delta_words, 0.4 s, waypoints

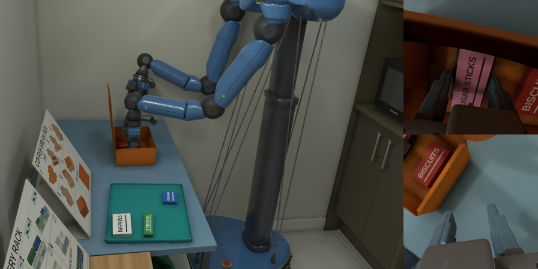R -259 712 1891, -19 90 -40, -86 5 51, 44. L -219 816 1640, 0 100 0, -26 0 96, 50. Base. Camera 1648, 4 40 92, 100 -9 0

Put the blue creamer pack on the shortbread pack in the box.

R right 0 L right 1 up 25 B500500500
